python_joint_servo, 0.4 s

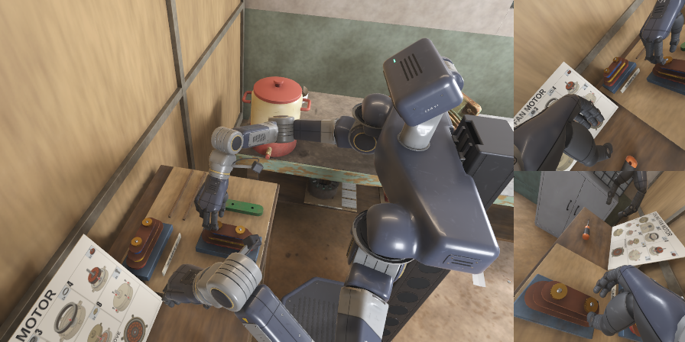R joints 15 72 -65 84 80 -77 -19, 475 62 135, 0 0 -100, 17 99 0, 33, tips 15 23 125, 24 70 125, 6 71 125, -10 40 66, -22 39 60. L joints 77 73 -53 107 81 -93 2, 438 333 215, -1 -1 -100, -94 33 0, 40, tips 15 -19 124, 21 -74 126, 4 -74 126, -12 -75 122, -27 -76 110. Torso joints 529. Base. Camera 269 640 912, 12 -72 -69, -98 -20 4
right.servo_j([0.267, 1.248, -1.132, 1.464, 1.392, -1.337, -0.335])
right.gripper.move(0.033)
right.move_thumb(0.015, 0.023, 0.125)
right.move_index(0.024, 0.070, 0.125)
right.move_middle(0.006, 0.071, 0.125)
right.move_ring(-0.010, 0.040, 0.066)
right.move_little(-0.022, 0.039, 0.060)
left.servo_j([1.337, 1.270, -0.921, 1.875, 1.406, -1.622, 0.038])
left.gripper.move(0.040)
left.move_thumb(0.015, -0.019, 0.124)
left.move_index(0.021, -0.074, 0.126)
left.move_middle(0.004, -0.074, 0.126)
left.move_ring(-0.012, -0.075, 0.122)
left.move_little(-0.027, -0.076, 0.110)
torso.move(0.529)
base.move(0.000, 0.000, 0.000)

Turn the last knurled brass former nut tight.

right.servo_j([0.271, 1.216, -1.148, 1.464, 1.372, -1.319, -0.352])
right.move_thumb(0.015, 0.023, 0.124)
right.move_index(0.024, 0.071, 0.125)
right.move_middle(0.006, 0.070, 0.125)
right.move_little(-0.021, 0.040, 0.059)
left.move_thumb(0.016, -0.019, 0.124)
